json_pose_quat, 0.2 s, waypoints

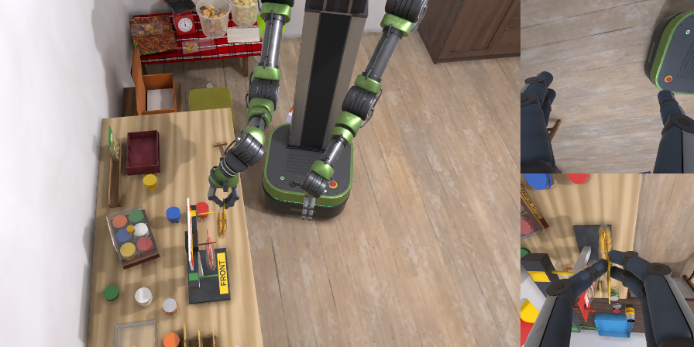R 789 -305 273, 18 -2 -98, -30 95 -8, 0, tips 0 -6 145, 12 9 146, -12 8 147. L 566 -19 -14, 0 0 -100, -100 0 0, 126, tips 0 75 145, 12 -74 147, -12 -74 147. Base. Camera 1525 -121 1561, -56 -5 -83, -13 99 3
{"right": {"position": [0.789, -0.305, 0.273], "rotation": [0.089, -0.156, 0.983, -0.027], "gripper": 0.000, "thumb": [0.000, -0.006, 0.145], "index": [0.012, 0.009, 0.146], "middle": [-0.012, 0.008, 0.147]}, "left": {"position": [0.566, -0.019, -0.014], "rotation": [0.000, -0.707, 0.707, 0.001], "gripper": 0.126, "thumb": [0.000, 0.075, 0.145], "index": [0.012, -0.074, 0.147], "middle": [-0.012, -0.074, 0.147]}, "base": [0.000, 0.000, 0.000]}

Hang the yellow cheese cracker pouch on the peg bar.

{"right": {"position": [0.791, -0.313, 0.272], "gripper": 0.001, "thumb": [0.000, 0.001, 0.141], "index": [0.012, 0.002, 0.143], "middle": [-0.012, 0.001, 0.144]}, "base": [0.001, 0.000, 0.000]}
